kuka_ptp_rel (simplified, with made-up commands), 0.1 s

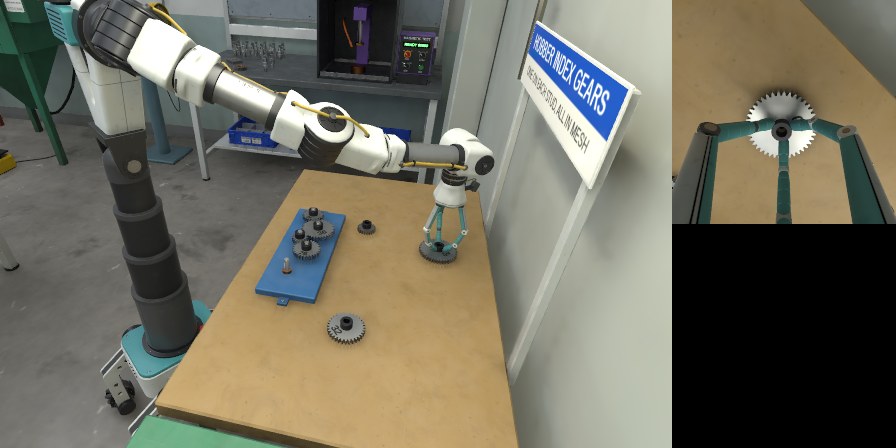R joints 51 47 -35 32 -124 80 -70, 587 -587 26, 0 -1 -100, -70 -71 1, 21, tips 0 -20 198, 13 8 199, -14 8 199. Torso joints 465. Base. Camera -240 -1050 694, 57 61 -56, 74 -67 3

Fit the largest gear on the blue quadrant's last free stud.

PTP_REL {A1 -2.41, A2 2.93, A3 0.39, A4 7.05, A5 1.08, A6 -0.11, A7 3.53}
GRIP(6.4)
SET_thumb({thumb_x 0.0, thumb_y 2.5, thumb_z -1.5})
SET_index({index_x -2.9, index_y -1.4, index_z -2.0})
SET_middle({middle_x 3.2, middle_y -1.2, middle_z -2.4})
